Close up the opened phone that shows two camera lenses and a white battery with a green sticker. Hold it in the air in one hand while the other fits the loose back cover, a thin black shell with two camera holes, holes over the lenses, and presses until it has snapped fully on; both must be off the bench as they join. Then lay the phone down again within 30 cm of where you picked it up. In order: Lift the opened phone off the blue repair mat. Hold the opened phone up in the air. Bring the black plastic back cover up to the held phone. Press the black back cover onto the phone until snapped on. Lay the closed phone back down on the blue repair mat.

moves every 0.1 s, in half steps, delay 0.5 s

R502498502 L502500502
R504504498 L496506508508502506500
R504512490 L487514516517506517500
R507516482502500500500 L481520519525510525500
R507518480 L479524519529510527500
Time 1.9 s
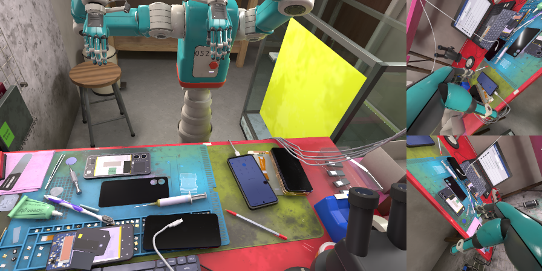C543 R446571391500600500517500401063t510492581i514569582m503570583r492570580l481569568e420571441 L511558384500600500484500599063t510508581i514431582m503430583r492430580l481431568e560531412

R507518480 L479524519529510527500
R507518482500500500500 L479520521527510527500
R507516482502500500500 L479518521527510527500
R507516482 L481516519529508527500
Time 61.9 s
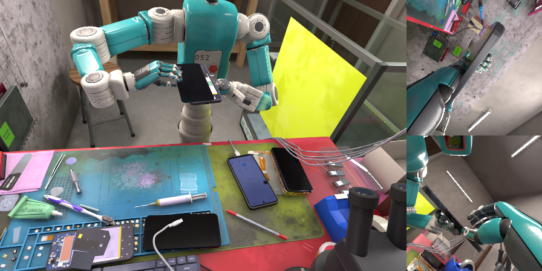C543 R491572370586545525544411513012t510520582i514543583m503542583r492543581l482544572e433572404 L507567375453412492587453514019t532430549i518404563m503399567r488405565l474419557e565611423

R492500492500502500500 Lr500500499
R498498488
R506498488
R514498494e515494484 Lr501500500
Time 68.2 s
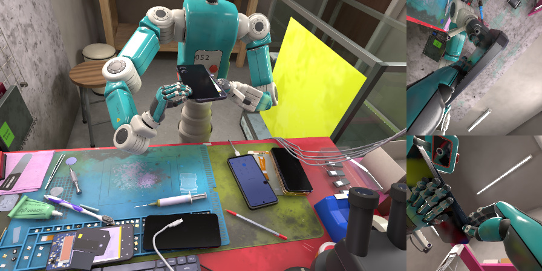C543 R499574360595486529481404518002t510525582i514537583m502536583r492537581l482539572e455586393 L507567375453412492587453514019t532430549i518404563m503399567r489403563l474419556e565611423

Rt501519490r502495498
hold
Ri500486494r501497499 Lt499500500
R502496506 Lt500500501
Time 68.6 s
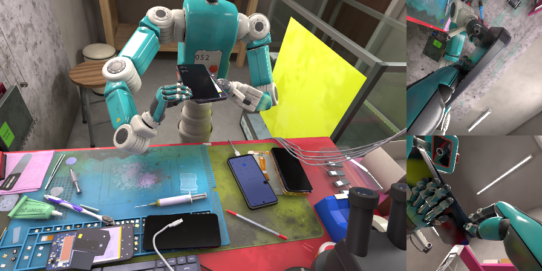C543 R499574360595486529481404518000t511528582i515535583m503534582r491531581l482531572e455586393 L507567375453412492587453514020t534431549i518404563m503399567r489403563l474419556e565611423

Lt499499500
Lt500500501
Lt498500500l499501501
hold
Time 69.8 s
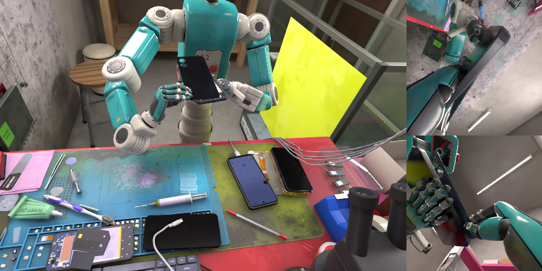C543 R499574360595486529481404518000t511528582i512535583m503533582r492529581l482530572e454586393 L507567375453412492587453514019t532430549i518404563m503399567r489403563l473419556e565611423

R498498504492502498500 L502496502500508500500l500499499
R498498504490504500500t499519490i499488494m500497498 L500496502500510500500
R496498506490504500500 L502496502500512500500
R496498506490506500500 L502496504498514500500l501502502
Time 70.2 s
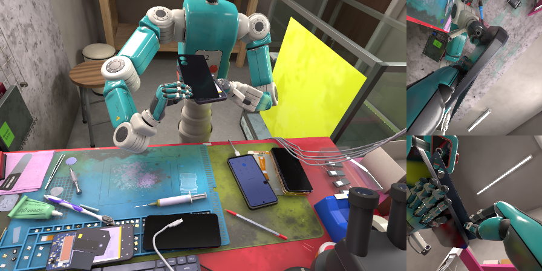C543 R499573360595487529481404518000t511529582i512535583m503533582r492529580l482530572e454586393 L507567375453412492587453514019t533430549i518404563m503399567r489403563l473419557e565611423

R494498506490506498500t500518491i501485493r501497498 L502498504498514500500l501502502
R496500506492504498500 L500498502500512500500l501501501
R498500506494504500500 L500498502500508500500t500500501l500499498
hold
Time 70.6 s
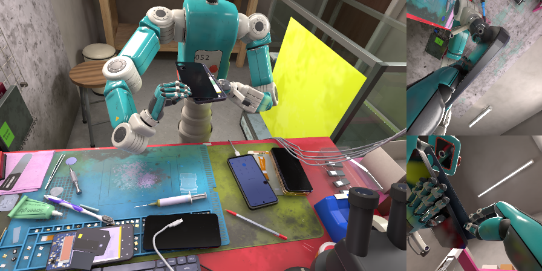C543 R498573360595487528480405525000t510528581i513535583m502533582r491529581l482530572e455585392 L506567375453412495588453508019t532430549i518404563m503399567r489403563l473418556e564610421

hold
hold
Ll500500501
R502498504500498498500
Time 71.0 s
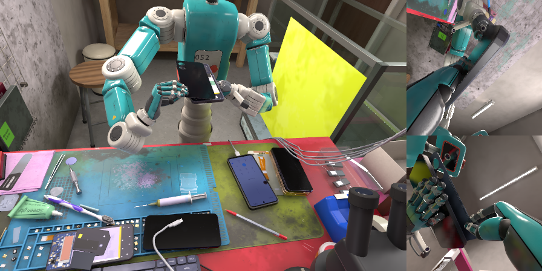C543 R497573360596487525480407531000t510528581i513535583m502533582r492529580l482530572e455585392 L506567375453412500588453500019t532430549i518404563m503399567r489403563l474419557e563609420

R506500504500494492500 Lt501501500l500501502
R508502504500492490500 Ll500501501
R506502504502494494500
R504502506t499511495i500491496m500498499r501498499 Ll500501501
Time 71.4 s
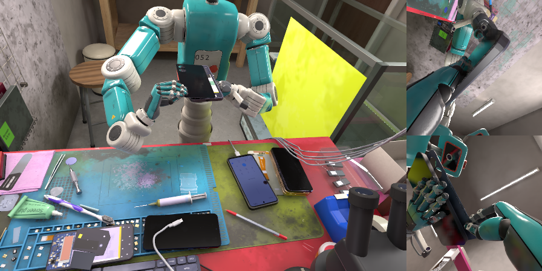C543 R496573360596488525480407532000t510528582i513535583m502533582r491529580l482530572e454585392 L506567375453412500588453499019t532430549i518404563m503399567r489403563l474418555e563609420

R502500506500500498500t500502499i500498499m500499500r500499500 Lt501500500l499500500
Rt500498500i500502500m500502500r500502500l499502500
Rt500496500i500504500m500504500r500504500l499503500
Rt500493500i500507500m500508500r499510500l499508500 Lt499500500l499500499
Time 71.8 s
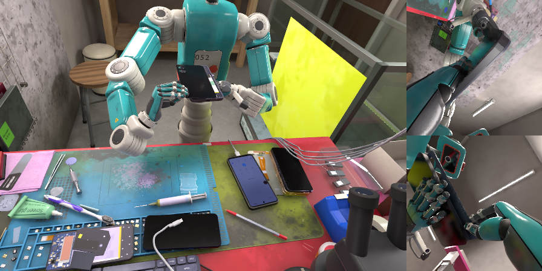C543 R497574360595484528475408531000t510528582i513535583m502533582r491529580l482530572e458586391 L506567375453412500588453499019t532430549i518404563m503399567r489403563l474418556e563609420

Rt500492500r500511500l500512500
Rt499493501i501503500m500505501
Rt499494501r501505500
Rt499496500
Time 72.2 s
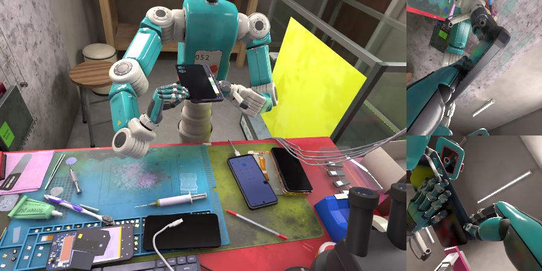C543 R497574360594482529473409530000t510526582i512536583m502533582r491530581l482530572e460586391 L506567375453412500588453500019t533431549i518404563m503399567r489403563l474419557e563609420

Rl500501500 Lt501500500l500500498
Rt500500499m501500500 Ll500500498
Rt500502500 Ll500499497
R498498506t500503501 Lt499500500l500499497
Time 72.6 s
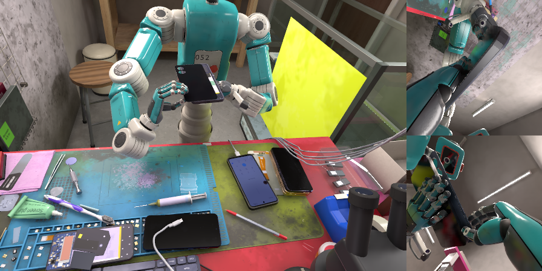C543 R497574360594482529473409530012t510520582i513543583m502541582r491541580l482542572e460586391 L506567375453412500588453500019t532430549i518404563m503399567r489403563l474419557e563609420

R490498506 Ll500498496
R480498505500500504500 Ll499498496
R474496509502502514500t500501500 Ll499498495
R476492513505504524500 Lt501500501l499498496
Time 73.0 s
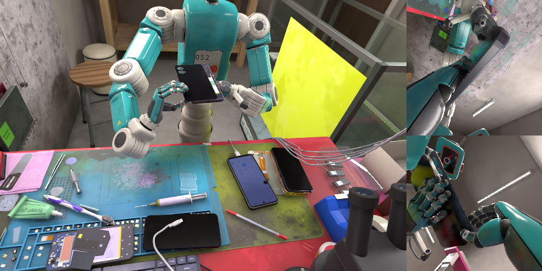C543 R497574360594482529473409530016t509516582i513543583m503542583r492543580l482544572e460586391 L506567375453412500588453500019t533430549i518404563m503399567r489403563l474419557e563609420

R483490519507506530500 Ll499498496
R493488524509506534500 Lt500500501r500501501l500499496
R499488526509506534500 Lt499500500l500498496
R501490526507506534500e455468523 Lt500501500l500501500
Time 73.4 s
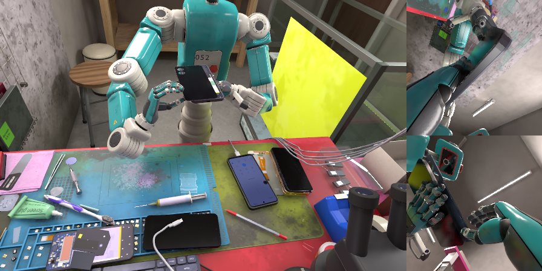C543 R493574359595486528477407530013t510519583i513543583m503542583r492543580l482544572e457585392 L507567375453412500588453499019t531430548i518404563m503399567r489403563l473417554e563609420

R501492524507508536500 Lr500502502l500501502
R503490524507508536500 Lt501500500
R505490526507506534500 Lt501500500l500501501
R507490526509506534500 Lr500501501
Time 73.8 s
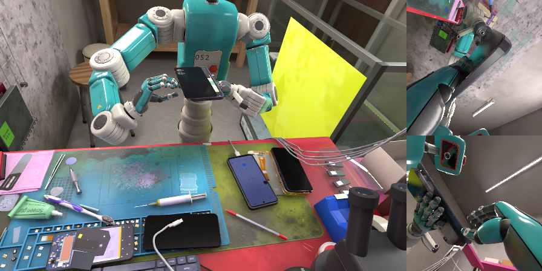C543 R491573362597504524498403525013t510519583i513543583m503542583r492543580l482544572e447583396 L506567375453412501588453499019t533430549i518404563m503399567r488403562l473416553e563609420

R507490524509506536500 Lt499500500
R507490520507506530500 Lr500501502l501502502
R506494512503504516500
Lr500501501
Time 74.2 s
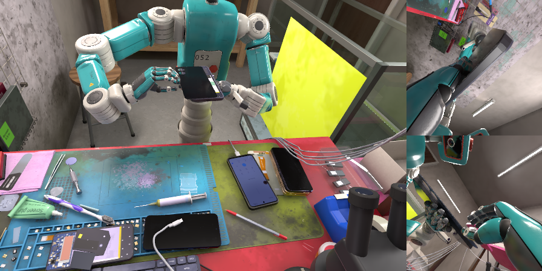C543 R491572368593530520527406519013t510519583i513543583m503542583r492543580l482544572e435575403 L506567375453412501588453499019t533431549i518404563m503399567r488404564l473417554e563609420

Ll500502502
Lr500502502l500500501
Lr500499498
Lr500498497l500499499
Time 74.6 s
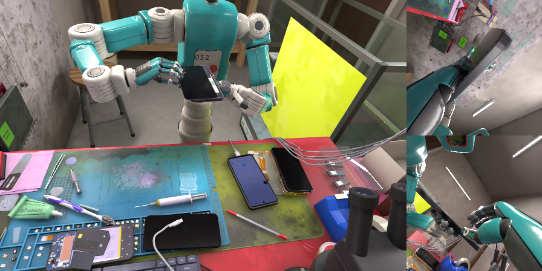C543 R492571371586548518546412513013t510519583i513543583m503542583r492543580l482544572e431571407 L506567375453412501588453500019t532430549i518404563m503399567r488404565l474419556e563609420

Lt500499500
Lr500498497
Lr500498497l500501500
Lt500500499r500499497
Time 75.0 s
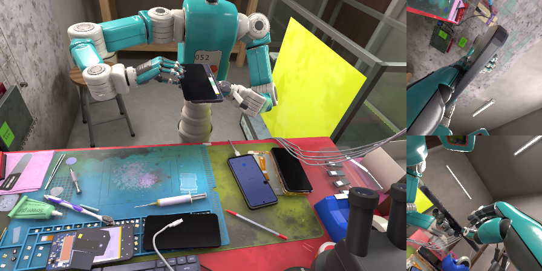C543 R492571371586548518546412513013t510519583i513543583m503542583r492543580l482544572e431571407 L506567375453412500588453499019t532430549i518404563m503399567r488407567l474419557e563609419

Lr500499497l499499498
Lt501501500r500500499l499498497
Lt502501501l499497496
Lt502501501
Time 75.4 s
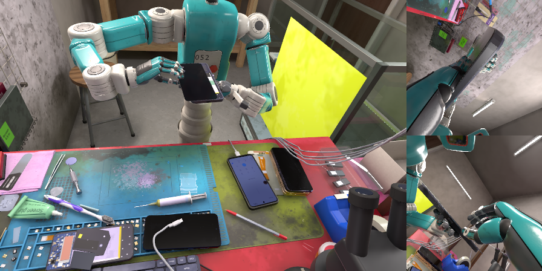C543 R492571371586548518546412513013t510519583i513543583m503542583r492543580l482544572e431571407 L506567375453412500588453499018t533430549i518404563m503399567r488405566l474420558e563609420

Lr500498498l500501500
hold
R502500502502498500500 Lr500498498l500499498
R504502502506496500500 Lr500498498
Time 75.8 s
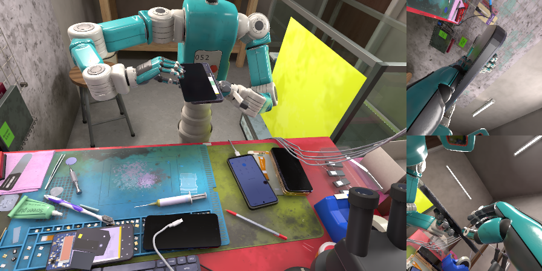C543 R492571371586548518546412513013t510519583i513543583m503542583r492543580l482544572e431571406 L506567375453412500588453499019t532430548i518404563m503399567r489406566l474420558e563609420

R506502502508496502500 Lt499500500l500497496
R508500504506496502500
R508498506502498500500
R508498506 Ll499499497
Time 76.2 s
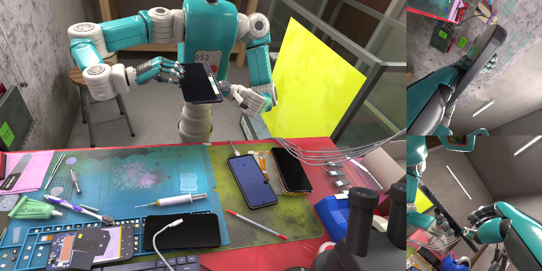C543 R492571371586548518546412513013t510519583i513543583m503542583r492543580l482544572e431571406 L506567375453412500588453499019t534431549i518404563m503399567r489404565l474421559e563609420

R506498504 Lt499500500l499499498
Ll499499498
R504498504 Ll499499498
Ll499500497
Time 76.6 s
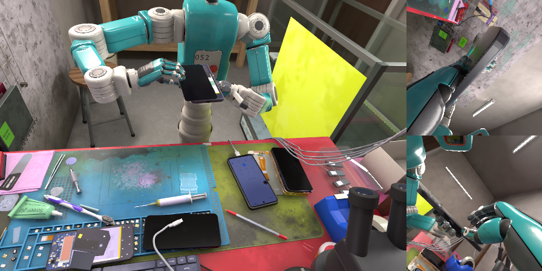C543 R493572371585547523546412510013t510519583i513543583m503542583r492543580l482544572e432571405 L506567375453412500588453499019t533430549i518404563m503399567r489403563l474419557e563609420

hold
Ll500500498
hold
Lt500500501r500501501
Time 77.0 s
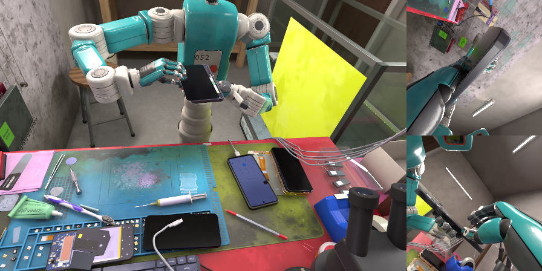C543 R494571371585547523546412510013t510519583i513543583m503542583r492543580l482544572e432571405 L506567375453412500588453499019t532430549i518404563m503399567r489403563l474419556e563609420

Ll500501502
Lr500502502l500501503
hold
Lr500500499
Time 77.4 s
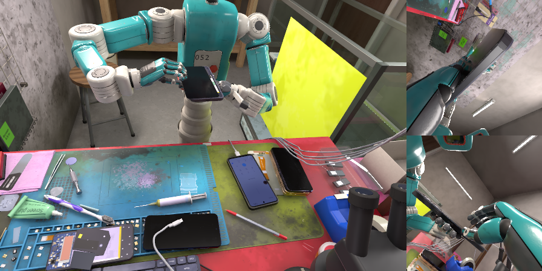C543 R494571371585547523546412510013t510519583i513543583m503542583r492543580l482544572e432571405 L506567375453412500588453499019t532430549i518404563m503399567r489403563l473418553e563609420

hold
hold
hold
R504498504498502500500 Lt500500499r500499498
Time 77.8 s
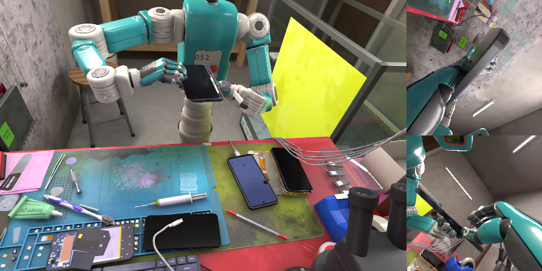C543 R494571371585547523546412510013t510519583i513543583m503542583r492543580l482544572e432571405 L506567375453412500588453499019t532430549i518404563m503399567r488406566l473419555e563609420

R508498506496502500500 Lt501500499r500499497
R508498506 Lr500499497
R508498506 Lr500498496
R508498504 Lt499500500r499498495
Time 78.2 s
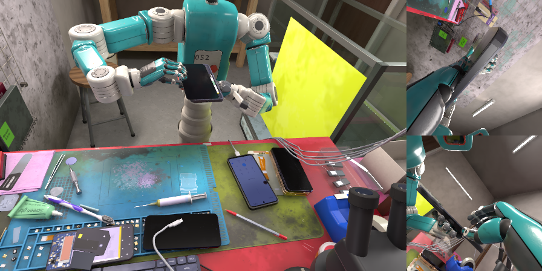C543 R494571371585547523546412510013t510519583i513543583m503542583r492543580l482544572e432571405 L506567375453412500588453499019t532430549i518404563m503399567r488406566l473419556e563609420

R508498504 Lt499500500r499497495
Lr499497495
Lr499498495
Lr500499498l501500501
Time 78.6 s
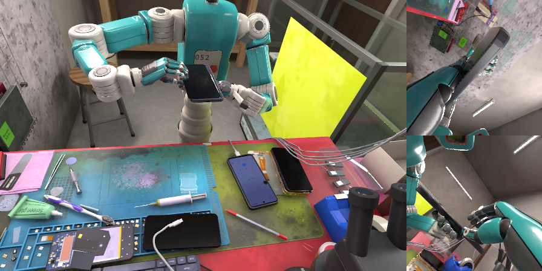C543 R495571372585547521546412511013t510519583i513543583m503542583r492543580l482544572e432571405 L506567375453412500588453499019t532430549i518404563m503399567r489405565l473419556e563609420

Lr500500499
Lt500500501
Lt501500501r500501501l500502502
Lt500500501l500502502
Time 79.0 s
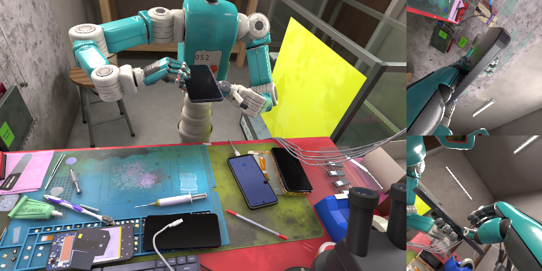C543 R496571372585547521546412511013t510519583i513543583m503542583r492543580l482544572e432571405 L506567375453412500588453499019t531430548i518404563m503399567r488403563l473419556e563609420

hold
Lt501501500l500499499
Lr501499498
R500500504
